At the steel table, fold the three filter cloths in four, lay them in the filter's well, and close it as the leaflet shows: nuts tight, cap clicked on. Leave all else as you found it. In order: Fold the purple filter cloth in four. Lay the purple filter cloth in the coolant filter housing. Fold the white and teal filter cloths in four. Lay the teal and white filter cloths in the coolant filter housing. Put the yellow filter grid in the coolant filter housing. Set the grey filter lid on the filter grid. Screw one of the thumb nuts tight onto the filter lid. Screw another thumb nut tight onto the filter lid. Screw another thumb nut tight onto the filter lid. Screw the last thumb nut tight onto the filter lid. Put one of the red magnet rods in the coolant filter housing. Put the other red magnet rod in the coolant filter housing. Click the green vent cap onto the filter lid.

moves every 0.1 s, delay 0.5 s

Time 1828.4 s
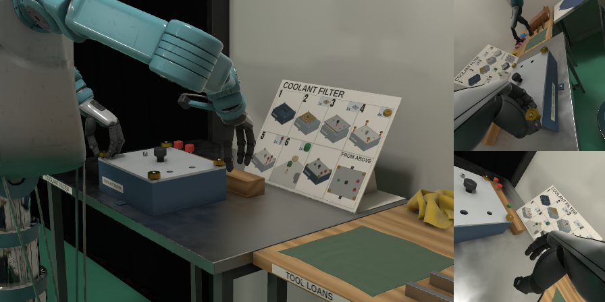C514 R506594590500600500546500589049t516515624i523579625m506579625e486528498 L420604652500600500403500524021t514472624i524436625m506435626e357521708

L500499500500520500500
L500500499500520500500
L499500500500518501500e535471492
L499499501500514501500e521483494
L500500501501510500500e509494497
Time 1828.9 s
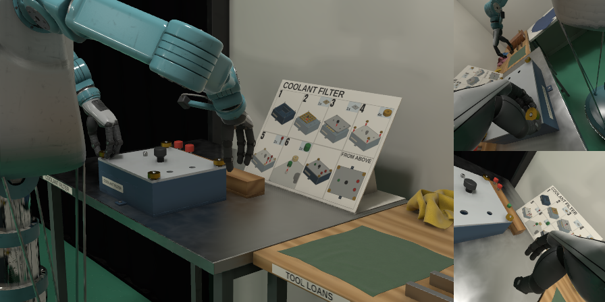C514 R506594590500600500546500589049t516515624i523579625m506579625e486528498 L420604652500600500417500555021t514472624i524436625m507435626e358516708

L500500501501509500500e503500499
L500500500500509500500
L500499500500507500500
Lt501485496i499507498m499509497
L500499500500501500500t501487497m500508497
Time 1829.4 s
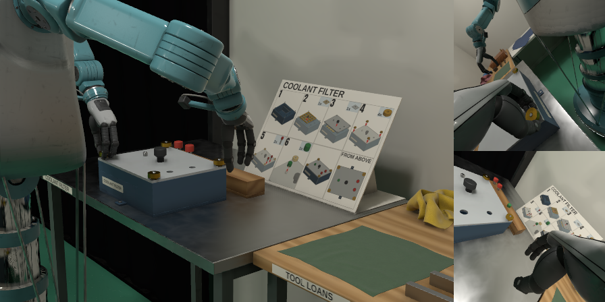C514 R507594589500600500546500589049t516515624i523579625m506579625e486528498 L420604652500600500437500578021t514472624i524436625m507435626e372503706

Lt501485496m500509497
Lt501488497i499506498m500507497
hold
L500500500500504500500
L500500500500511500500e486520503
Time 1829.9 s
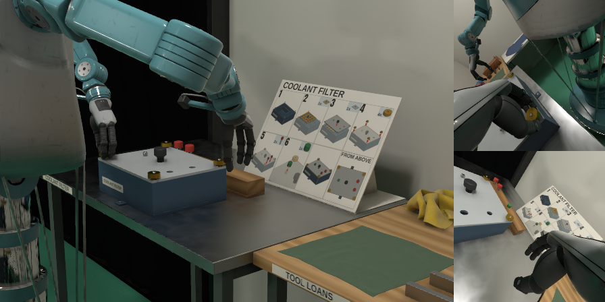C514 R506594590500600500546500589049t516515624i523579625m506579625e486528498 L420604652500600500446500584022t514472624i524436625m506435626e370506707

L500499500500517500500e486526502
L500499500500519500500
L500499500500519500500t500486496
L500499500500519500500
L500500500500519500500
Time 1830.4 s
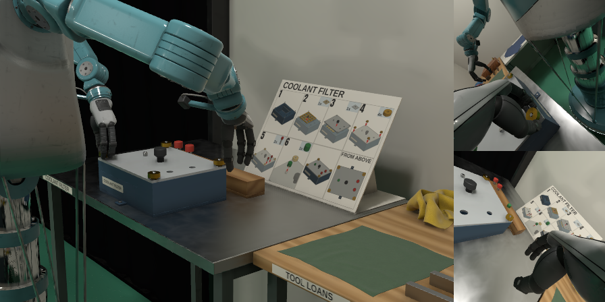C514 R506594590500600500546500589049t516515624i523579625m506579625e486527498 L420604652500600500448500585022t515473624i524436625m506435626e369508707

L500499500500519500500
L500499500500519500500i499507498m500508497
L500499500500519500500
L500499500500519500500
L500499500500519500500e517499494
